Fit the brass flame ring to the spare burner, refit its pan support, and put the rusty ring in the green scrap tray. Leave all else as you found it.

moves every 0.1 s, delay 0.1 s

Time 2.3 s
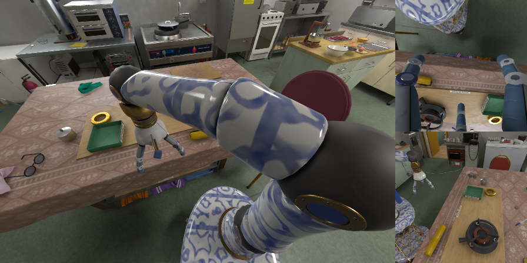C550 R468600309501600500400501507142t500418647i571541647m429541647e533532262

Re499480503
Re499480503
Re498480504
Re498480505
Re498480505
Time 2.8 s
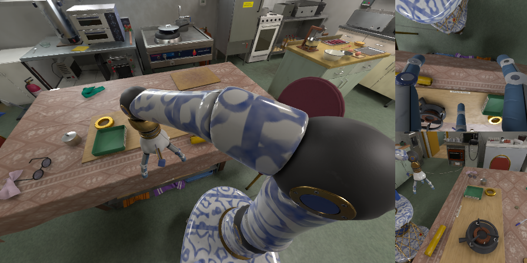C550 R468612309501600500400501507142t500418647i571541647m429541647e533532264

Re498480506
R499499500e497480507
Re497480507
Re497481507
Re498482507
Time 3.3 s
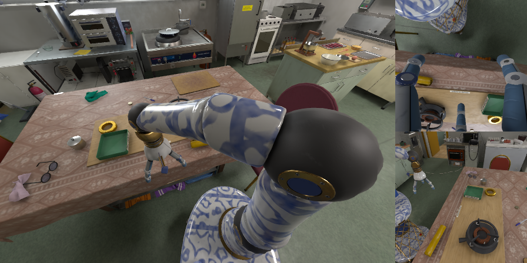C550 R467624309501600500400501507142t500418647i571541647m429541647e531532269

Re498485507
Re498488505
Re498490504
Re499492504
Re499493503
